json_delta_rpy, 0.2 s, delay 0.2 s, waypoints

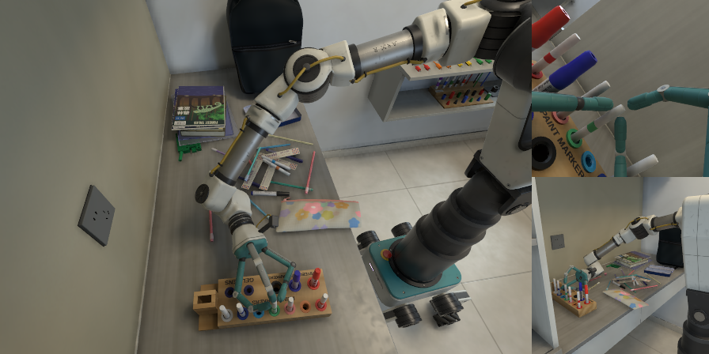R 587 142 112, -18 98 4, 89 15 44, 20, tips 0 -16 167, 15 8 167, -14 8 168. Base. Camera 622 250 697, -12 -60 -79, -97 23 -3

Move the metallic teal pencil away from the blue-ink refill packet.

{"arm": {"position": {"x": 2.3, "y": -13.8, "z": 3.8}, "rotation": {"roll": -0.4, "pitch": -0.1, "yaw": 0.0}, "thumb": {"thumb_x": 0.0, "thumb_y": 0.1, "thumb_z": -0.1}, "index": {"index_x": 0.6, "index_y": 0.3, "index_z": 0.0}, "middle": {"middle_x": 0.6, "middle_y": -0.2, "middle_z": 0.0}}, "base": {"forward": 0.0, "left": 0.4, "turn_left": 0.0}}
